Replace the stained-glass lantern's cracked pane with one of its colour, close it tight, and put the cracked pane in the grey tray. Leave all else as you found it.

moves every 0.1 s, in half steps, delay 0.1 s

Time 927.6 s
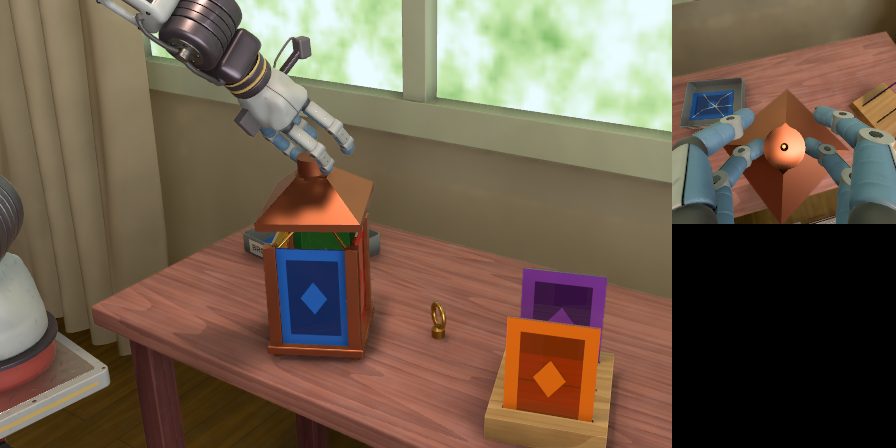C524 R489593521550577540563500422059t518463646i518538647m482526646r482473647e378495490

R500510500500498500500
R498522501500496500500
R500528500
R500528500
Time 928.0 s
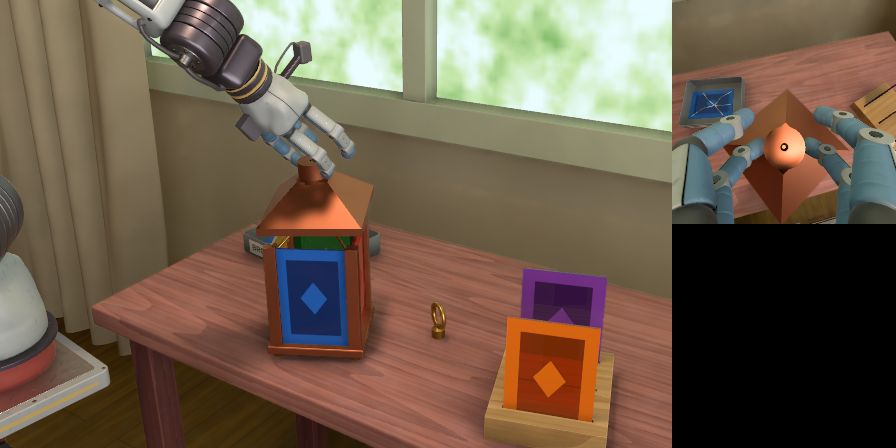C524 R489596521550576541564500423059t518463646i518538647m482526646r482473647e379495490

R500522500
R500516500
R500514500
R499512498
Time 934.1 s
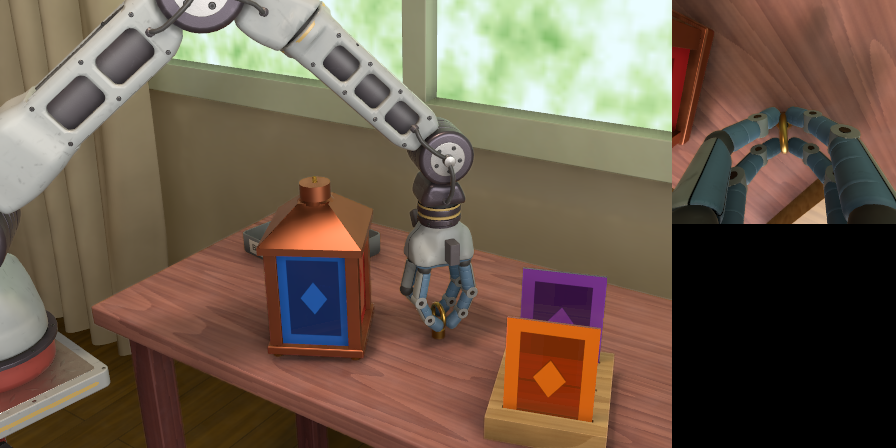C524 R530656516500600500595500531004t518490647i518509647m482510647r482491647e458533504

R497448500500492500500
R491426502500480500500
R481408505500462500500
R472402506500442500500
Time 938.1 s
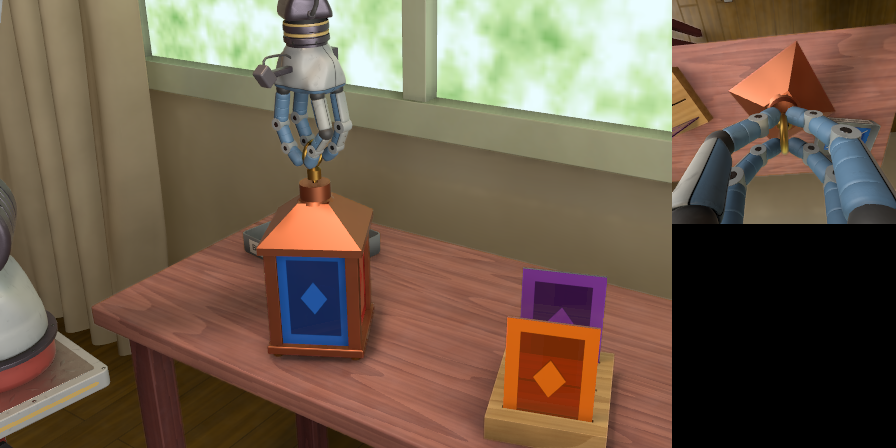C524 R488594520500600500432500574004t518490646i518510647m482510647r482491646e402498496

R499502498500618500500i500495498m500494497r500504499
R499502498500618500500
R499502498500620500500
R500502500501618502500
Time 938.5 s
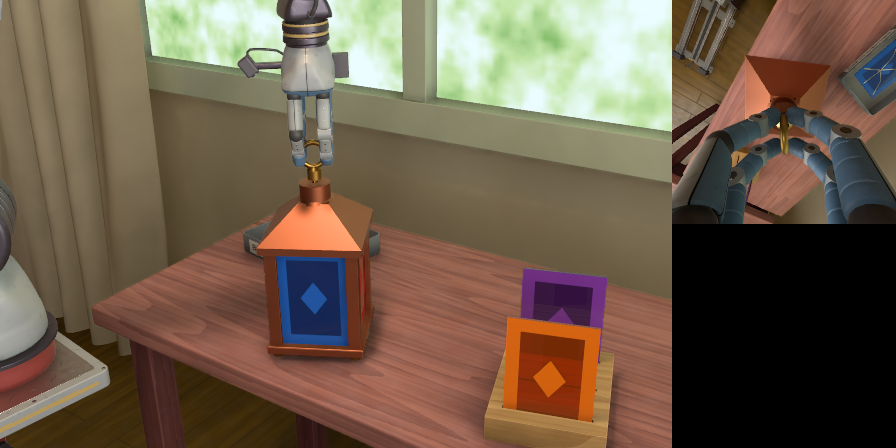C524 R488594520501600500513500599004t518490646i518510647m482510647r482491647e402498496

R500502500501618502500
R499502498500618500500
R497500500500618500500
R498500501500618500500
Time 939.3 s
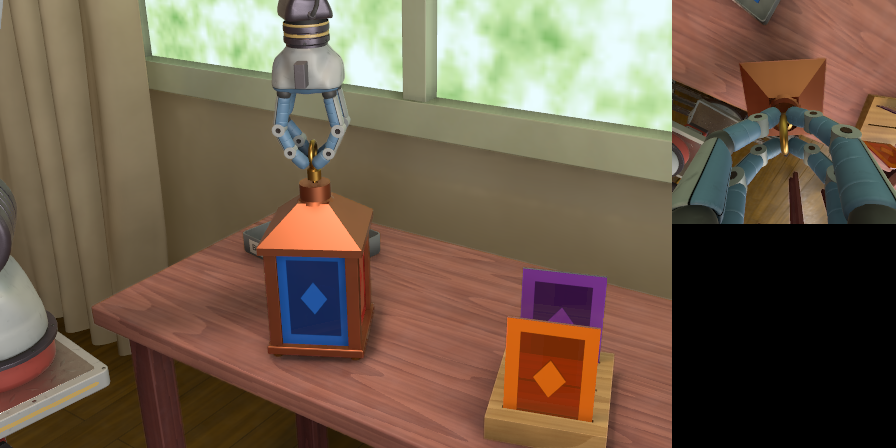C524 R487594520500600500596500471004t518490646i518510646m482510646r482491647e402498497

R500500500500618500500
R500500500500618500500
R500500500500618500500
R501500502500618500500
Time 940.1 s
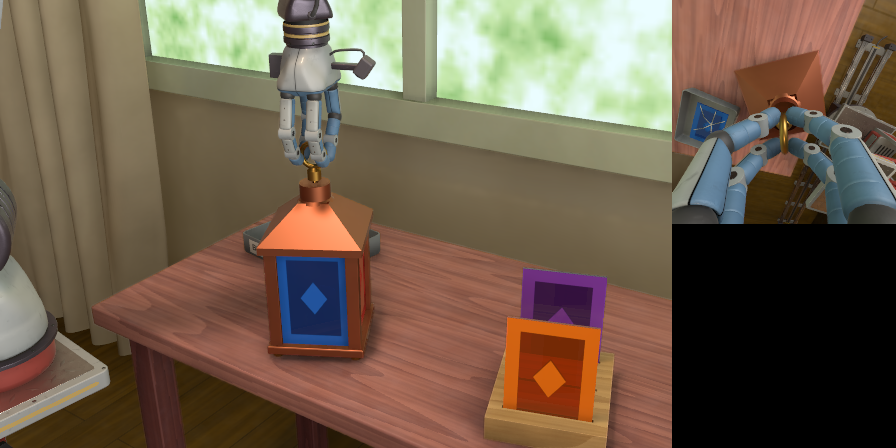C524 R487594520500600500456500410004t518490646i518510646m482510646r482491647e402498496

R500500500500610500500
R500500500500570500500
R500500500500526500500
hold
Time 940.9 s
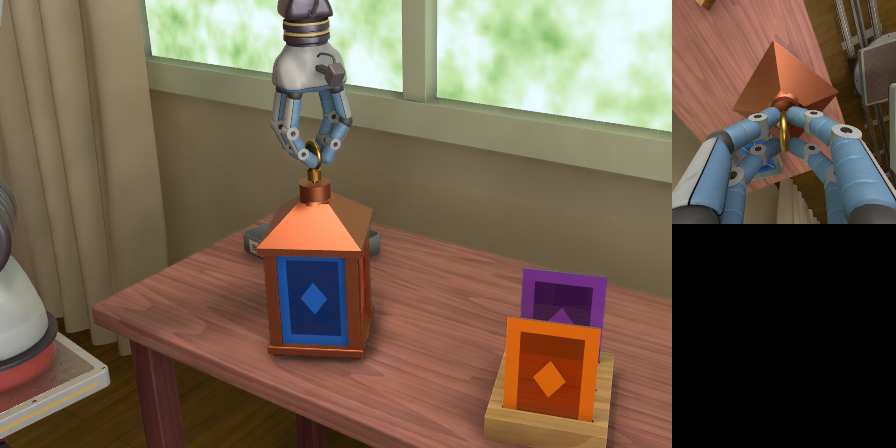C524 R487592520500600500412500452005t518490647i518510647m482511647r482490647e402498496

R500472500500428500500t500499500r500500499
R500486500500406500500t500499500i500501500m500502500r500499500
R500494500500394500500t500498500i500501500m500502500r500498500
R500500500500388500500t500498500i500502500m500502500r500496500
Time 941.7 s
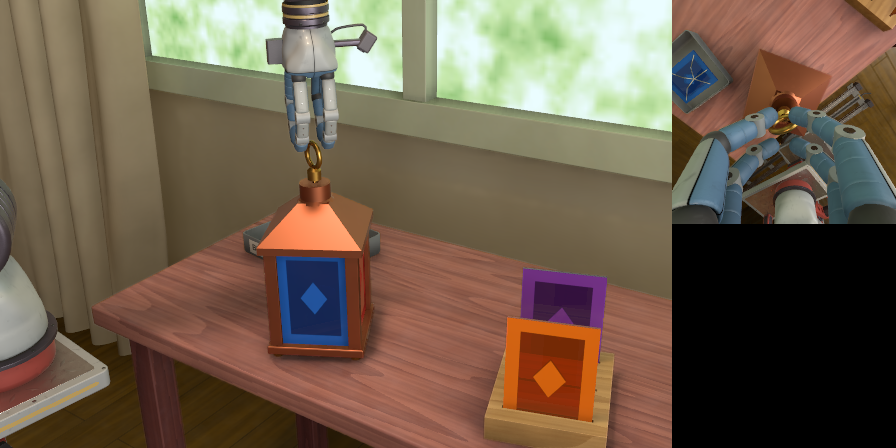C524 R488588520500600500530500405010t518487647i518513647m482513647r482486647e400498496

R500500500502386499500
R500500500502388499500
R500500500500388500500
R500500500500388500500
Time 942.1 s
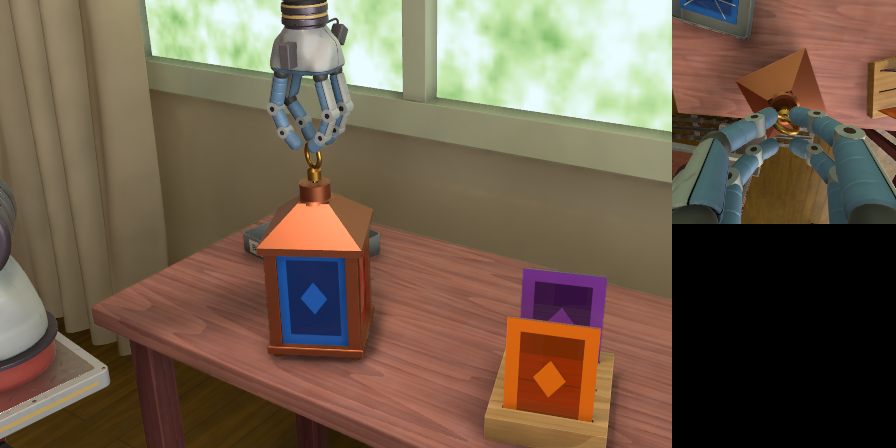C524 R488588520500600500591500458010t518487647i518513647m482513647r482486647e400498496

R500502500500388500500
R500506500500398500500
R500514500500414500500
R500524500500444500500
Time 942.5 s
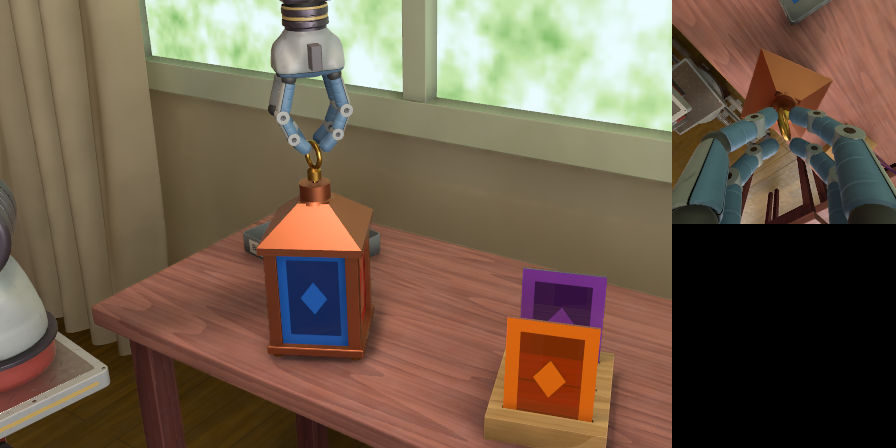C524 R487589520500600500594500533010t518487647i518513647m482513647r482486647e400498496

R500532500500482500500
R500524500500540500500
R500508500500592500500
R500500500500618500500
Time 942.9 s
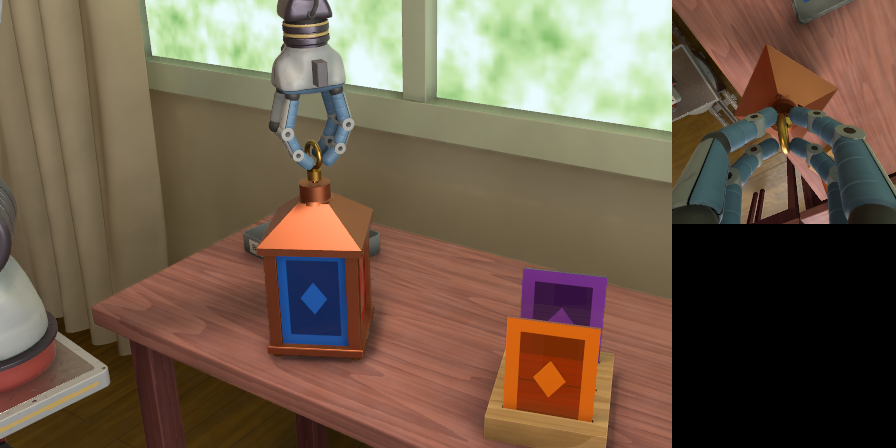C524 R487594520500600500596500528011t518486647i518513647m482514647r482486647e402498496

R500500500500622500500
R500500500500622500500
R500500500500622500500
R500500500500622500500
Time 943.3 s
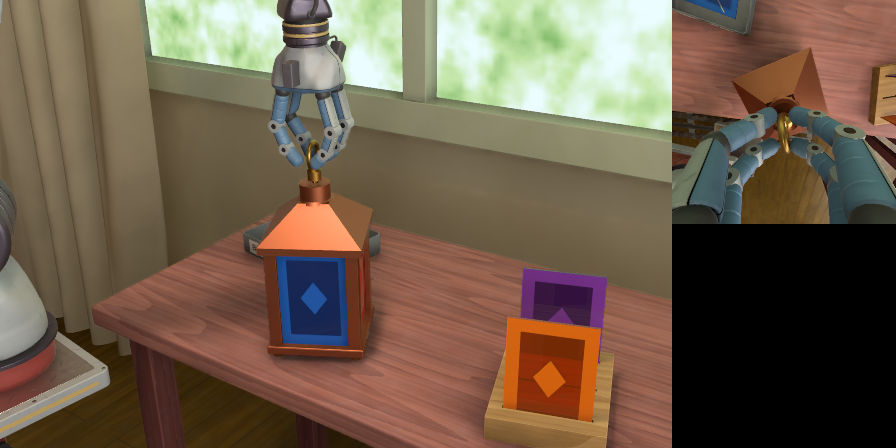C524 R488594520500600500582500443011t518486647i518513647m482514647r482486647e402498496

R500500500500622500500
R500502500500622500500
R500502500500622500500
R500500500500622500500
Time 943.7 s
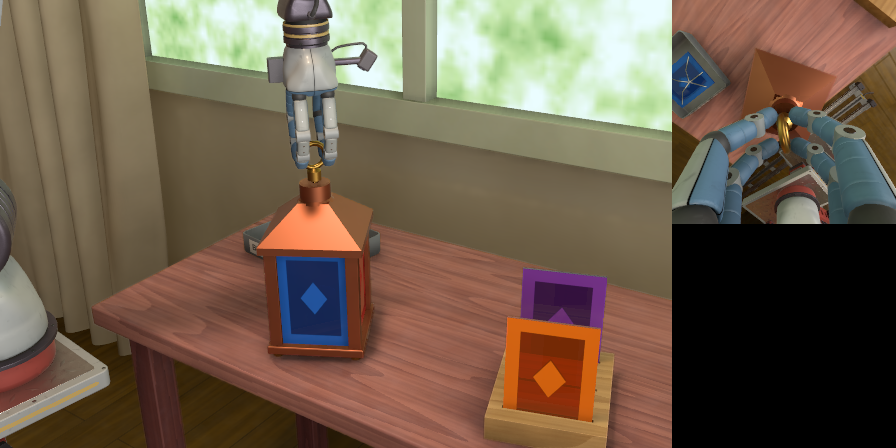C524 R488594520500600500507500400011t518486647i518513647m482514647r482486647e402498497

R500498500500608500500
R500486500500538500500
R500474500500462500500
R500470500500410500500
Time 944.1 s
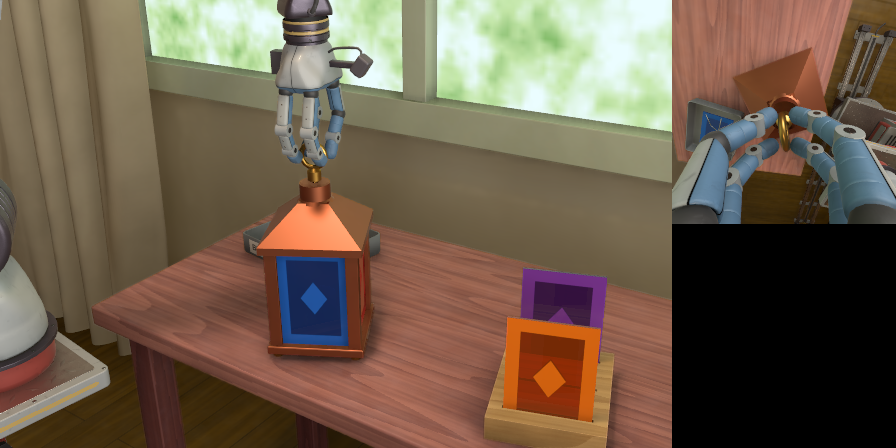C524 R488592520500600500460500409011t518486647i518513647m482514647r482486647e402498496

R500478500500388500500
R500488500500380500500
R500496500500380500500
R500500500500380500500
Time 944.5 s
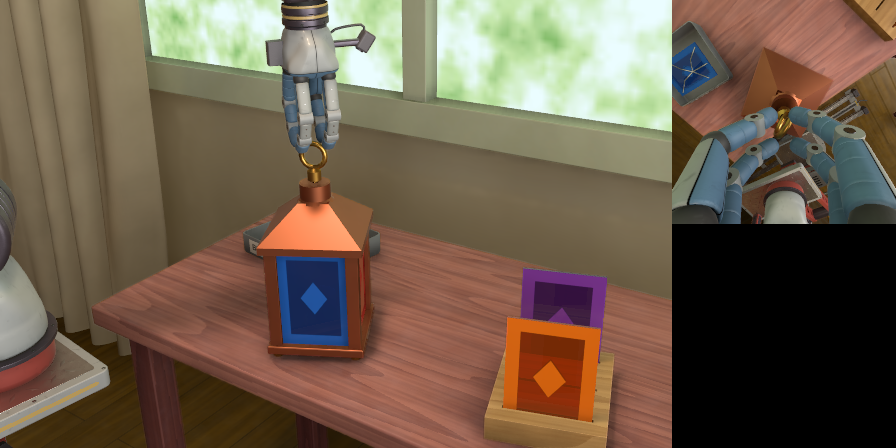C524 R488588520500600500538500408011t518486647i518513647m482514647r482486647e400498496

R500500500500380500500
R500500500500378500500
R500500500500378500500
R500500500500380500500
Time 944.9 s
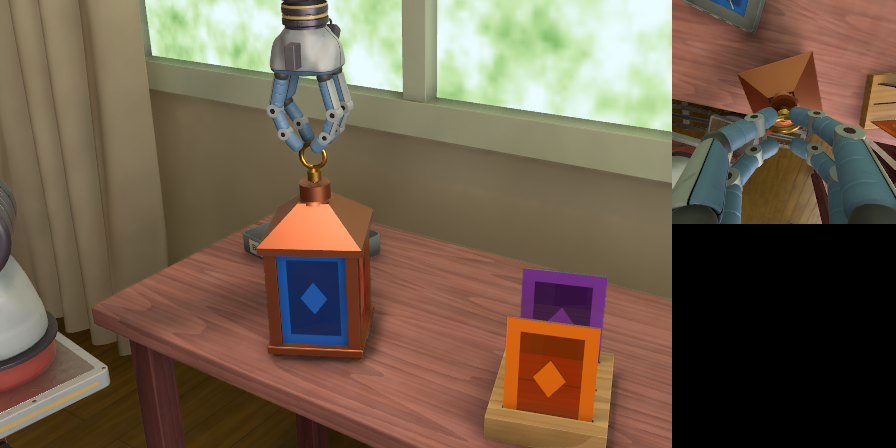C524 R487588520500600500596500472011t518486647i518513647m482514647r482486647e400498496

R500500500500380500500
R500500500500380500500
R500500500500380500500
R500506500500390500500
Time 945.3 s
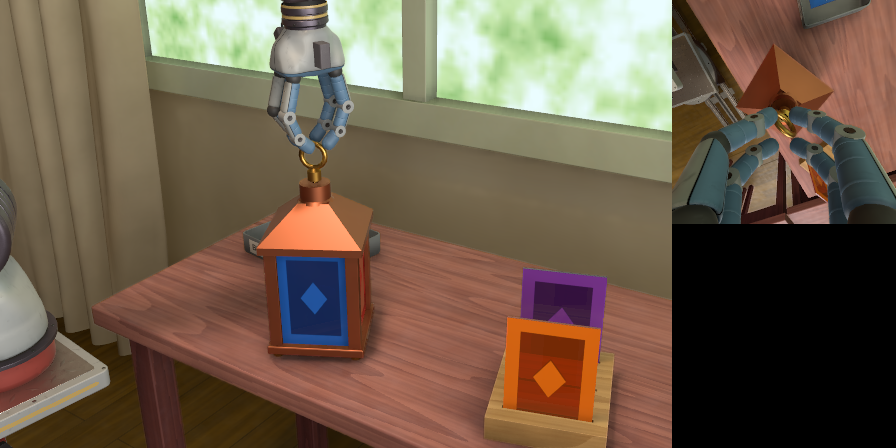C524 R487588520500600500583500556011t518486647i518513647m482514647r482486647e400498496

R500514500500408500500
R500526500500440500500
R500532500500480500500
R500522500500540500500
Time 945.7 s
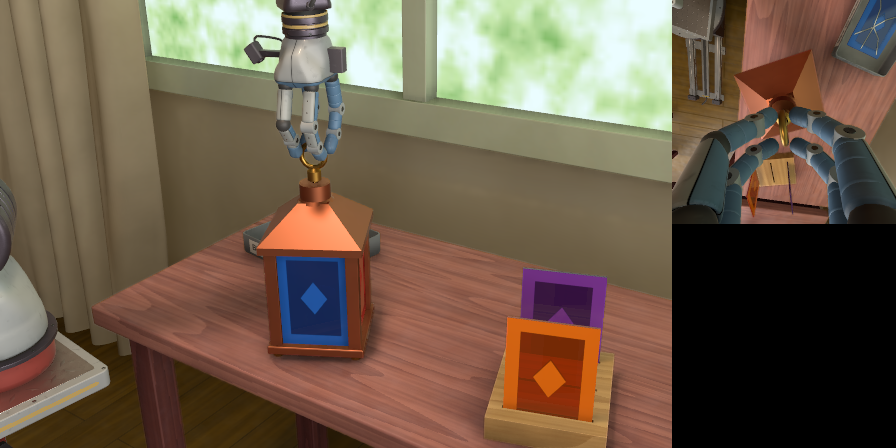C524 R487592520500600500540500592011t518486647i518513647m482514647r482486647e401498496

R500508500500592500500
R500502500500618500500
R500502500501622502500
R500500500501622502500
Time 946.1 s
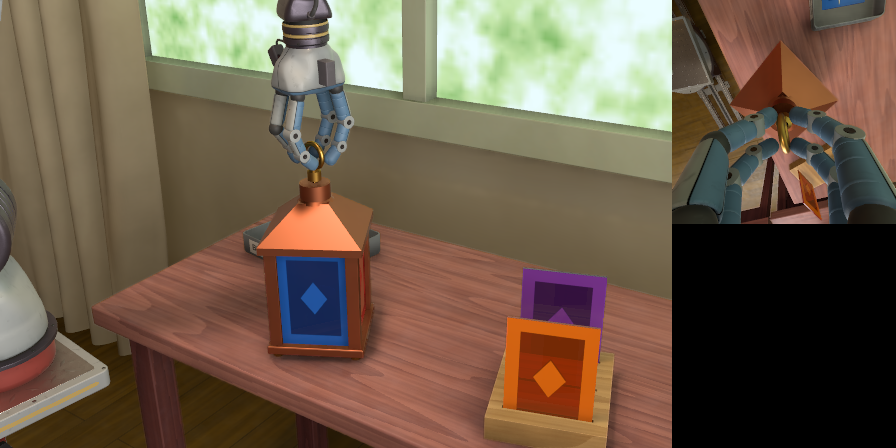C524 R487594520500600500588500548011t518486647i518513647m482514647r482486647e402498496

R500500500500622500500
R500500500498622501500
R500500500500622500500
R500500500500622500500
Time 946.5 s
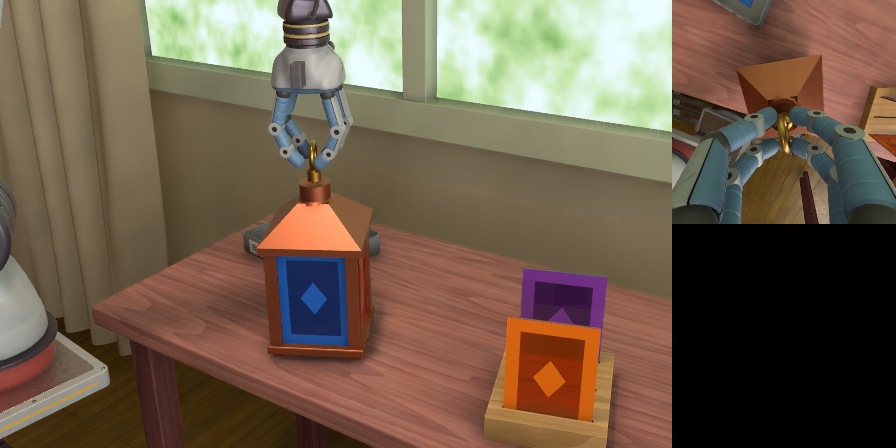C524 R488594520500600500592500461011t518486647i518513647m482514647r482486647e402498497

R500500500500622500500
R500502500500622500500
R500498500500608500500
R500486500500538500500t500501500
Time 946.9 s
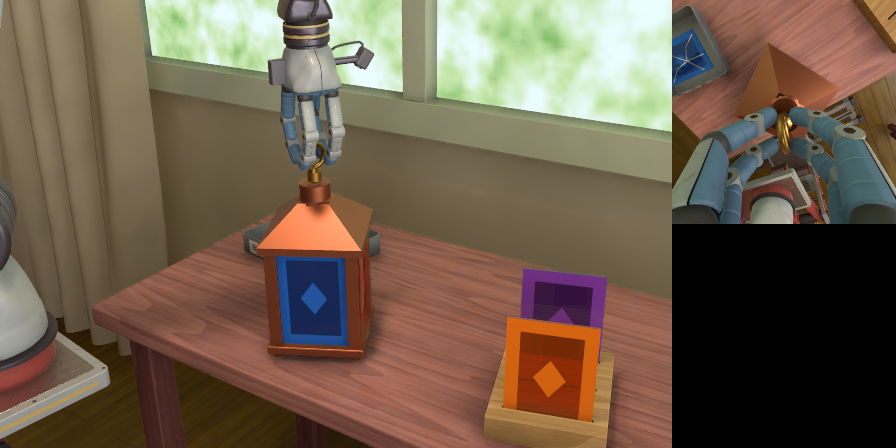C524 R487594520500600500529500404011t518486647i518513647m482514647r482486647e402498496

R500474500500462500500
R500470500500410500500
R500478500500388500500
R500488500500380500500t500499500
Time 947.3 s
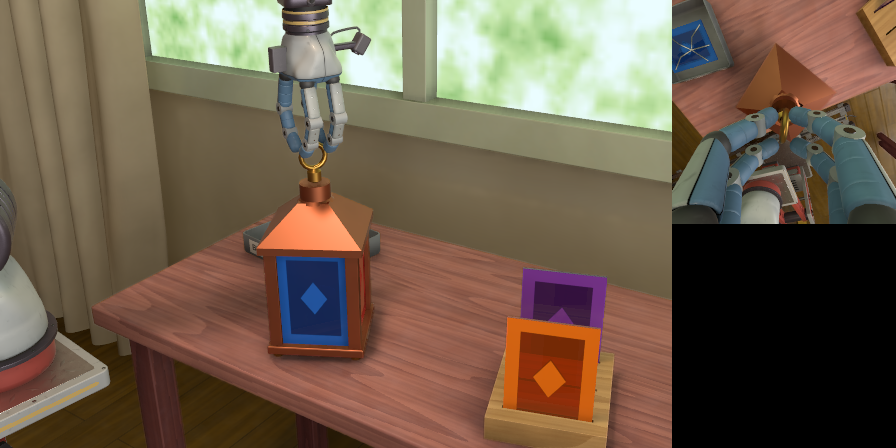C524 R488589520500600500557500418010t518487647i518513647m482514647r482486647e401498496

R500496500500380500500
R500500500500380500500
R500500500500380500500
R500500500500378500500
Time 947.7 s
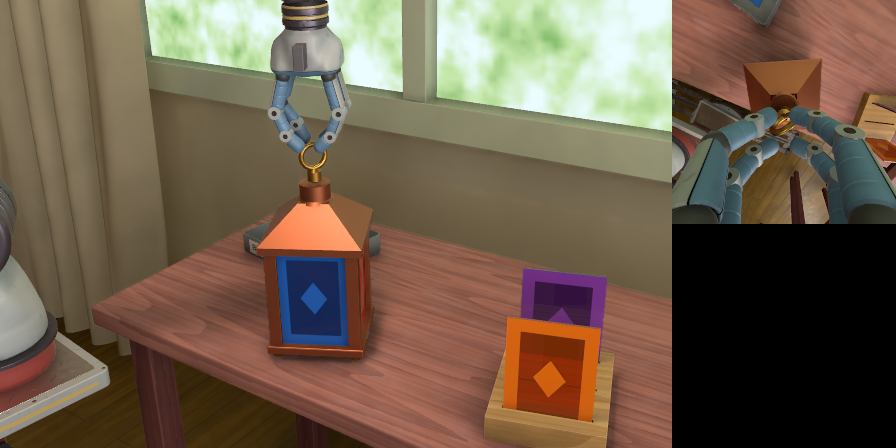C524 R487588520500600500600500492011t518486647i518513647m482514647r482486647e400498496

R500500500500378500500
R500500500500380500500
R500500500500380500500
R500500500500380500500
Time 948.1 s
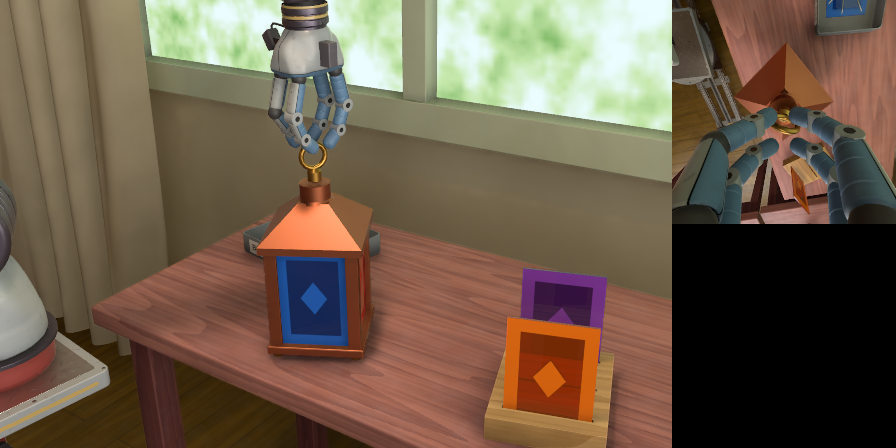C524 R487588520500600500569500572011t518486647i518513647m482514647r482486647e400498496

R500500500500380500500
R500506500500390500500
R500514500500406500500
R500526500501440502500
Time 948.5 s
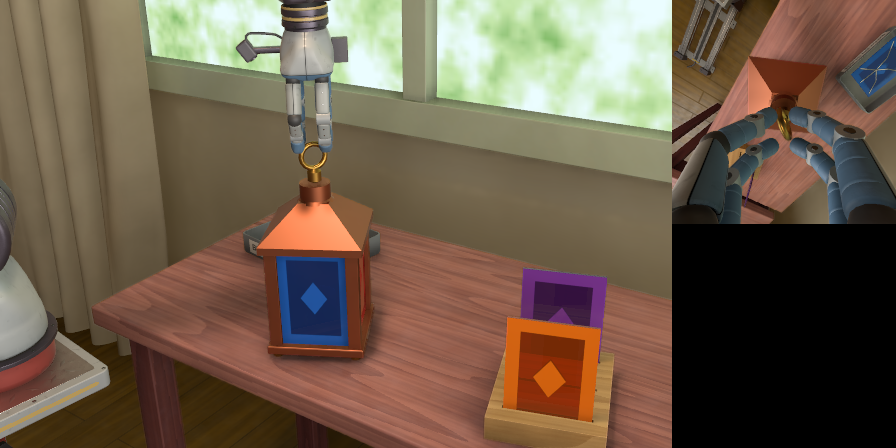C524 R487589520500600500493500600011t518486647i518513647m482514647r482486647e400498496

R500532500501472502500
R500524500500492500500
hold
hold
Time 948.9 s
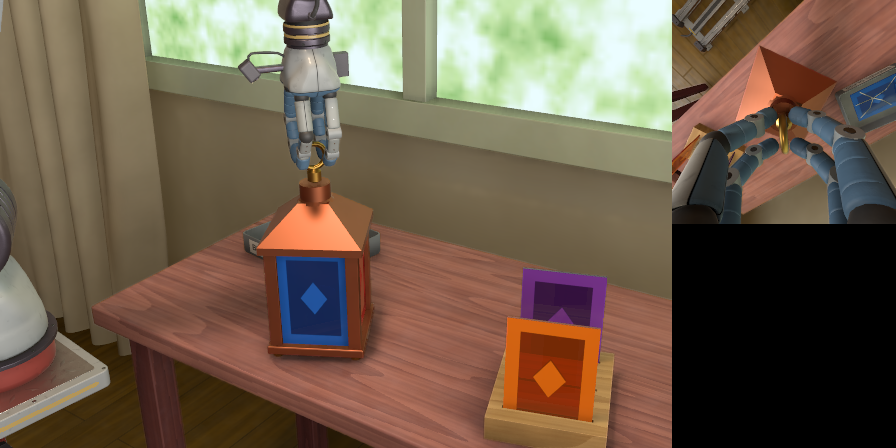C524 R487594520500600500473500596011t518486647i518513647m482514647r482486647e402498496

hold
R500500500500550500500
R500500500500600500500
R500500500500620500500
R500500500500620500500t500501500
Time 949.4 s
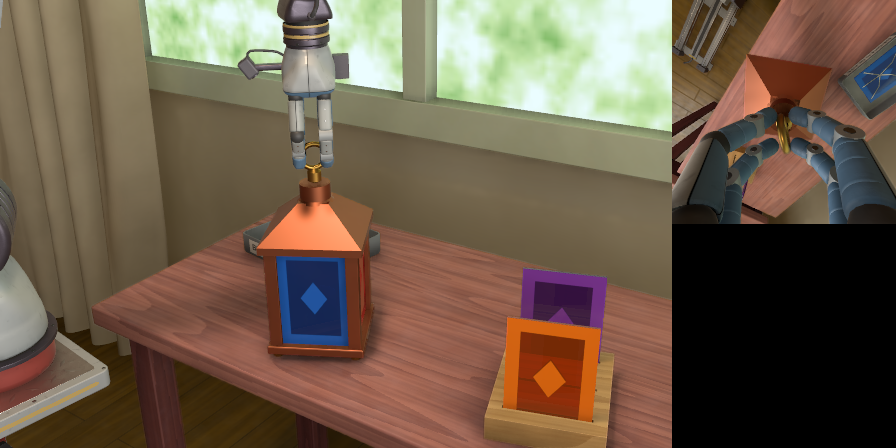C524 R487594520500600500508500600011t518486647i518513647m482514647r482486647e402498496

R500500500500622500500
R500500500500622500500
R500500500500622500500
R500500500500622500500
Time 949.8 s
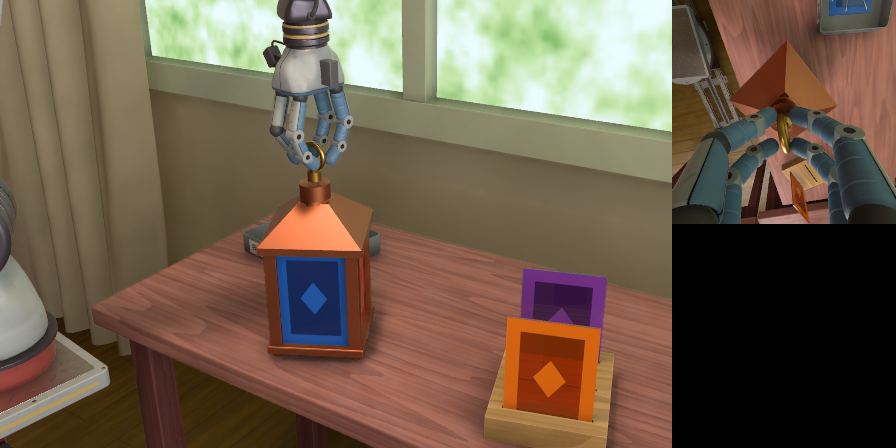C524 R487594520500600500583500556011t518486647i518513647m482514647r482486647e402498496

R500500500500622500500
R500500500500622500500
R500500500500622500500t500501499m500498499
R500498500500608500500
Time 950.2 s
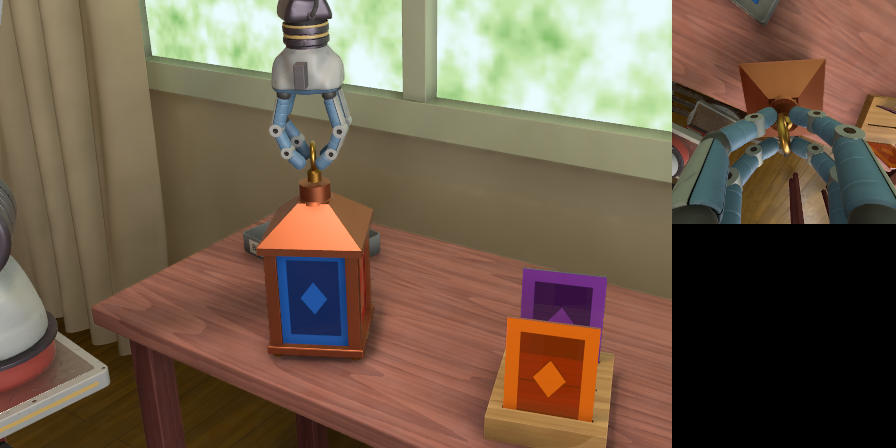C524 R487594520500600500596500471011t518486647i518513647m482514647r482486647e402498496

R500486500500538500500
R500474500500462500500
R500472500500410500500m500499500
R500478500500388500500m500500501
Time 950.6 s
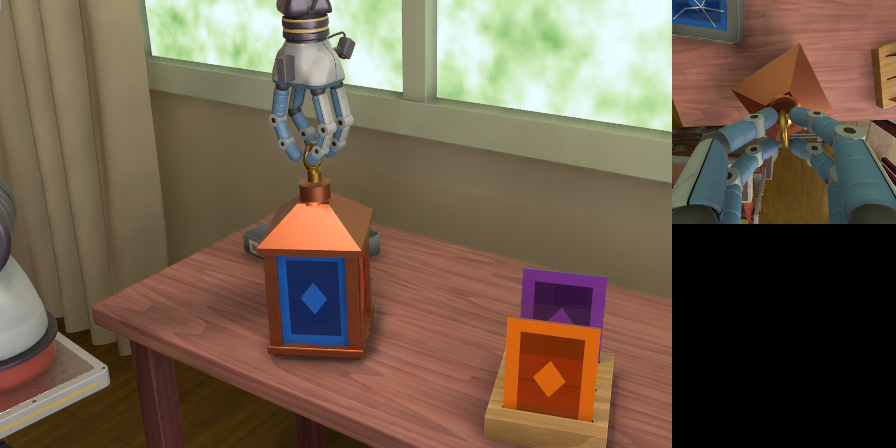C524 R487591520500600500582500443010t518487646i518513647m482513646r482486647e401498496

R500486500500382500500t500500501m500501501
R500494500500380500500m500501500
R500500500500378500500
R500500500500378500500
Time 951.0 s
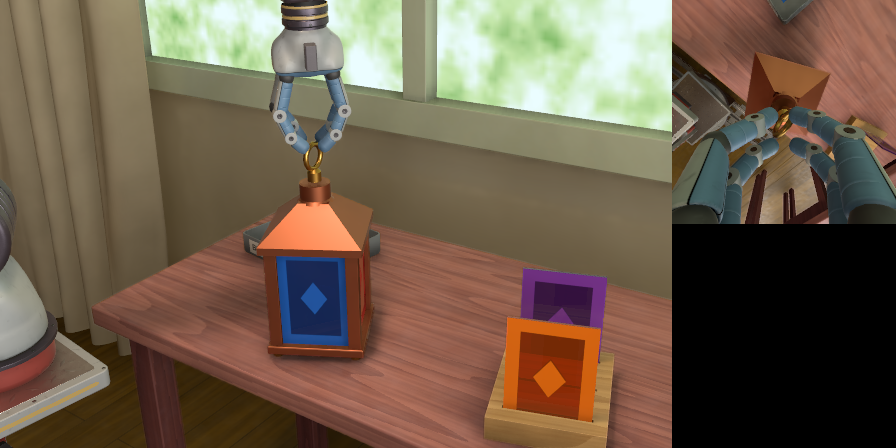C524 R487588520500600500597500524010t518487647i518513647m482513647r482486647e400498496

R500500500500380500500
R500500500500380500500
R500500500500380500500
R500500500500378500500
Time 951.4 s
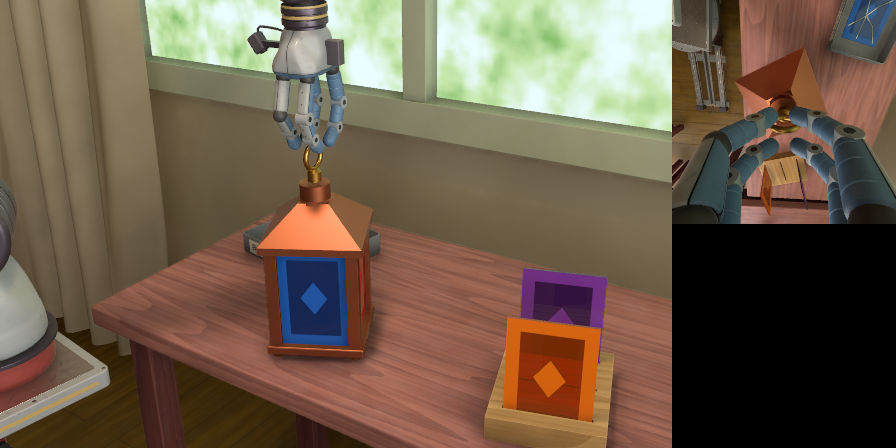C524 R487588520500600500543500590010t518487647i518513647m482514646r482486647e400498496

R500500500500378500500
R500502500500382500500
R500508500500392500500
R500514500500406500500
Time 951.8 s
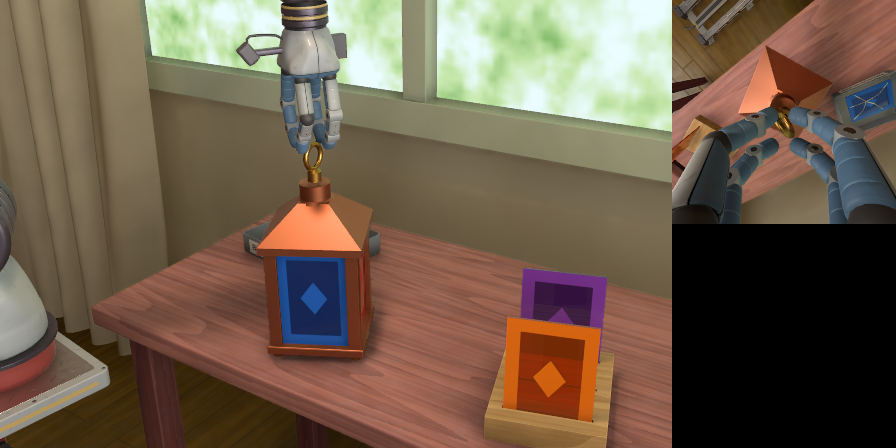C524 R487588520500600500457500590010t518487647i518513647m482514646r482486647e400498496

R500524500500440500500
R500532500500480500500
R500524500500540500500
R500508500500592500500
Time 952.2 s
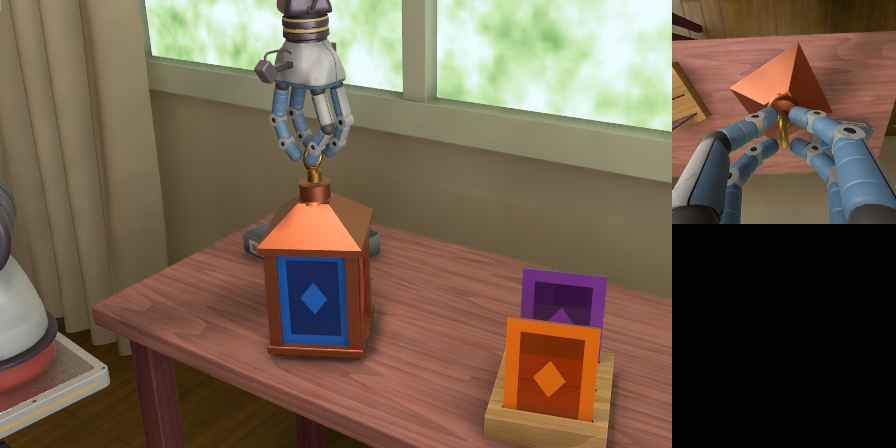C524 R487593520500600500422500562010t518487647i518513647m482514646r482486647e402498496

R500500500500618500500
R500500500500622500500t500500499
R500500500500622500500
R500500500500622500500m500499500
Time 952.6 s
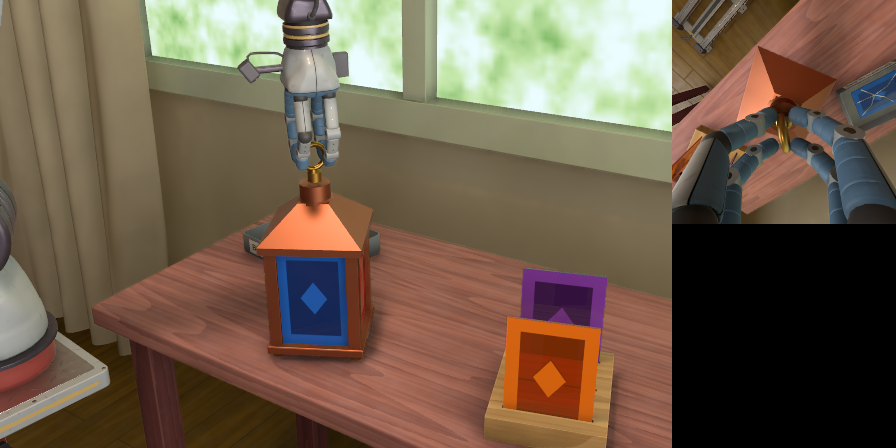C524 R487594520500600500487500599011t518486647i518513647m482514647r482486647e402498496

R500500500500622500500
R500500500500622500500
R500500500500622500500
R500500500501622502500t500501500
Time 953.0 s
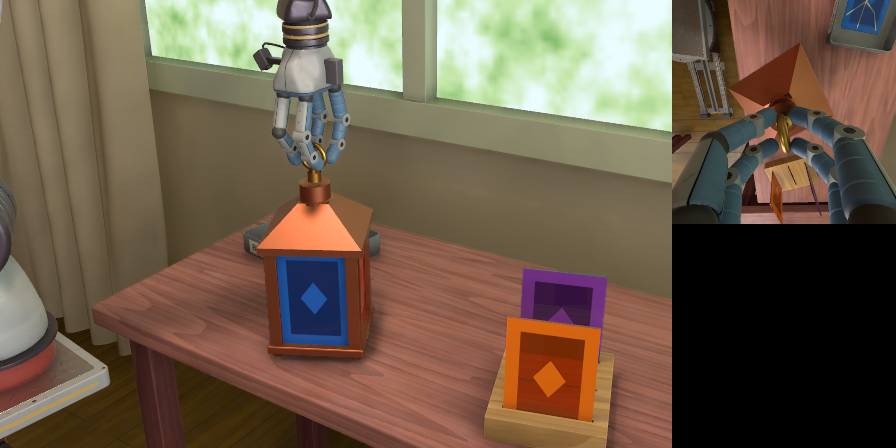C524 R487594520500600500569500572011t518486646i518513647m482514647r482486647e402498496

R500500500501622502500m500498500
R500498500500608500500
R500488500500538500500
R500476500500462500500t500501500
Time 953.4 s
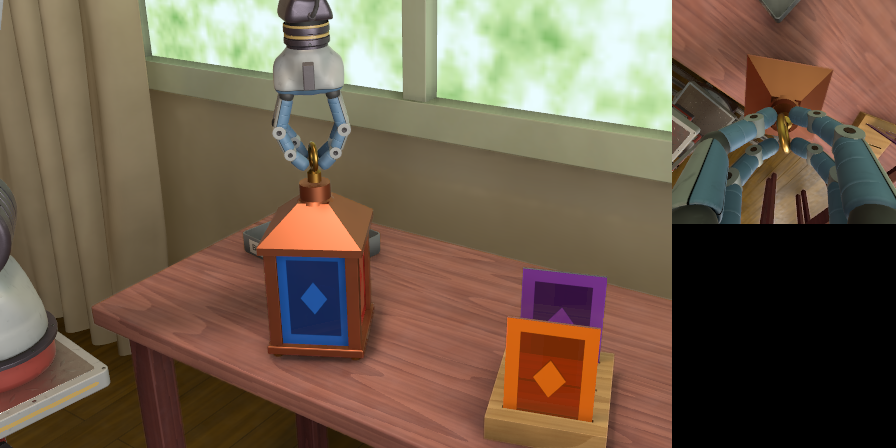C524 R487594520500600500600500495011t518486647i518513647m482514647r482486647e402498496

R500472500500410500500
R500476500500388500500m500500499
R500486500500380500500m500501500
R500494500500380500500
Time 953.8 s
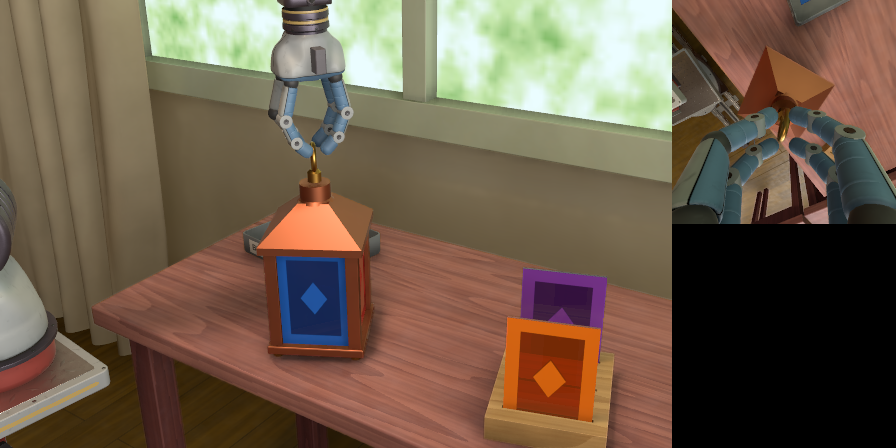C524 R487589520500600500590500544010t518487647i518513647m482512647r482486647e401498496

R500500500500380500500
R500500500500378500500
R500500500500378500500
R500500500500380500500
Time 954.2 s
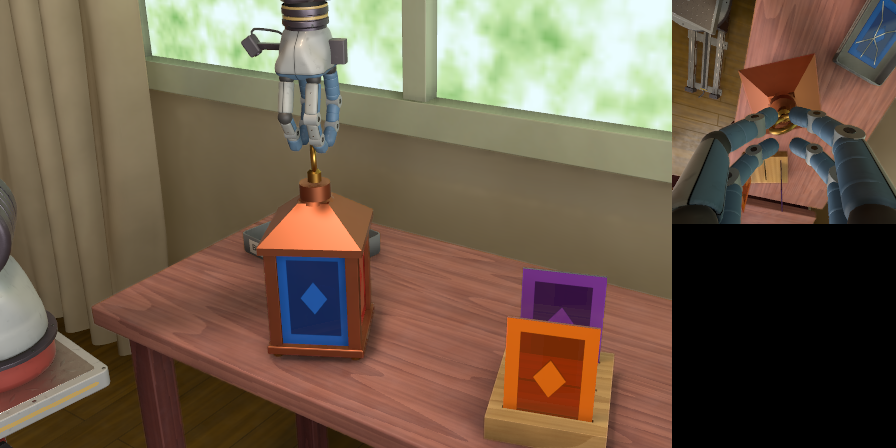C524 R487588520500600500522500598010t518487647i518513647m482513647r482486647e400498496

R500500500500380500500
R500500500500378500500
R500500500500378500500
R500500500500380500500
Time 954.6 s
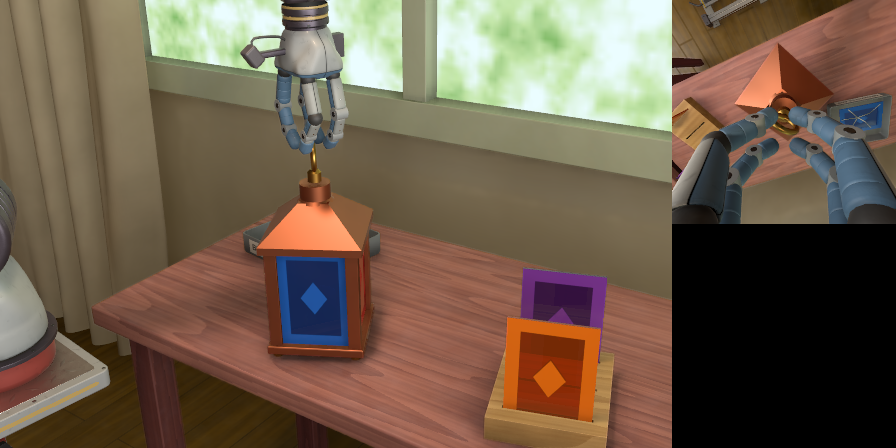C524 R487588520500600500438500579010t518487647i518513647m482513647r482486647e400498496

R500500500500380500500
R500500500500386500500
R500500500500428500500
R500500500500474500500
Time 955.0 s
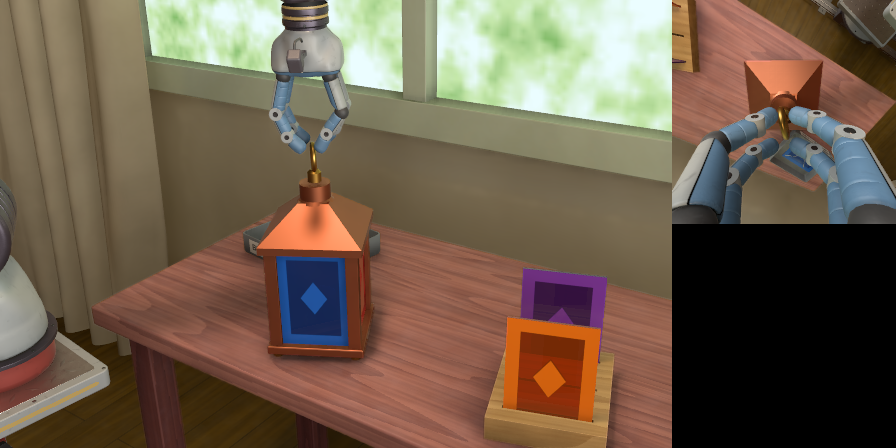C524 R487588520500600500400500504010t518487647i518513647m482513647r482486647e400498496

hold
hold
R498502501t500502500i500498500m500498500r500502500
Rt500505500i500495500m500495500r500505500
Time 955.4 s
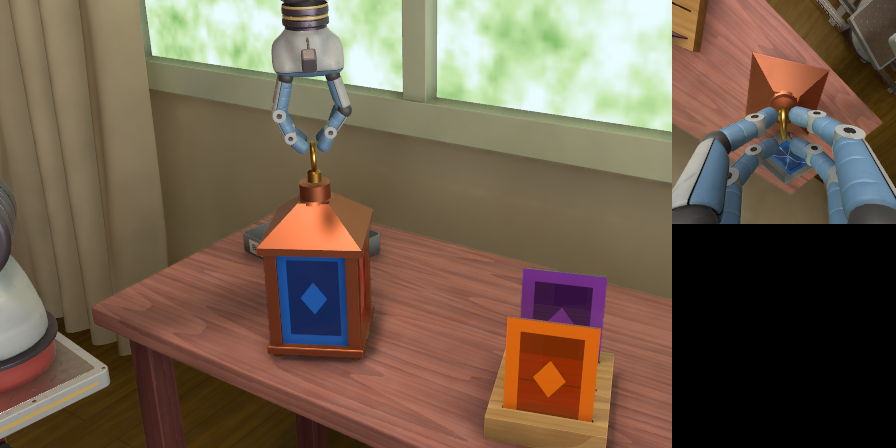C524 R487588520500600500400500492010t518487647i518513647m482513647r482486647e400498496

R500506500500502500500t500505500i500495500
R500510500500506500500t500505500i500494500m500494500r500505500
R500512500500524500500t500505500i500494500m500494500r500505500
R500510500500548500500t500501500i500498500m500497500r500503500
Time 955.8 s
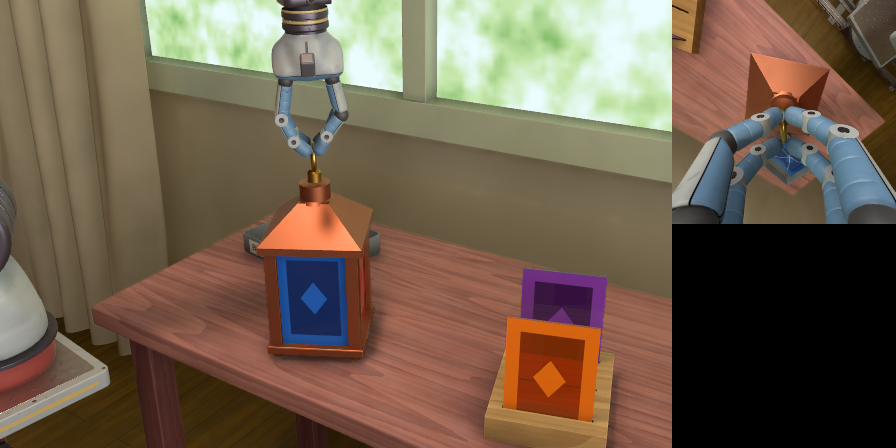C524 R487590520500600500400500496000t519492647i518508647m482508647r482491647e401498496

R500510500501580502500t500512493i500482490m500482490r500517491
R498510501501606502500t500523485i500466476m500466476r500533477
R498510501500620500500t500531478i500457464m500457464r500542466
R500508500500622500500i500459466m500459466
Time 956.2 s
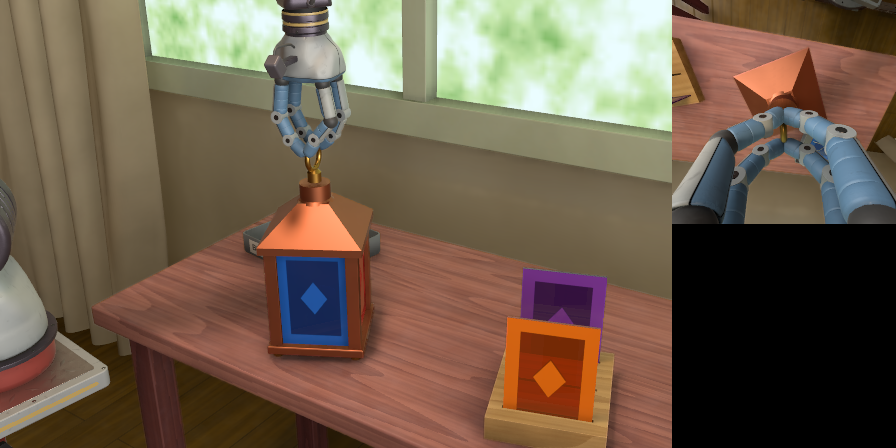C524 R487590520500600500417500555000t520496645i518505645m482505646r482494646e401498496

R500508500500622500500
R500508500501622502500t498527481
R500508500500622503500
R498508501500622503500
